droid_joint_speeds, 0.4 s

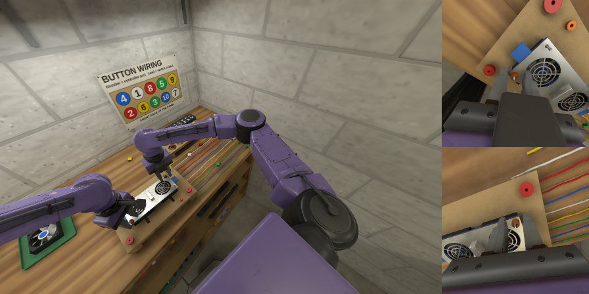R joints 93 28 82 87 -57 -100 -90, 536 -84 87, 0 0 -100, -1 -100 0, 28. L joints 125 24 48 111 -47 -67 127, 440 86 88, 0 0 -100, 66 -76 0, 28. Torso joints 773. Base. Camera 113 -51 629, 53 -44 -72, -63 -77 0

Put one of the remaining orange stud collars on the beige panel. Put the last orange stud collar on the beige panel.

[0.00, 0.00, 0.00, -0.01, 0.00, 0.00, 0.00, 1.00, 0.00, -0.01, 0.00, 0.00, 0.00, 0.00, 0.00, 1.00, 0.000, 0.000, 0.000, 0.000]
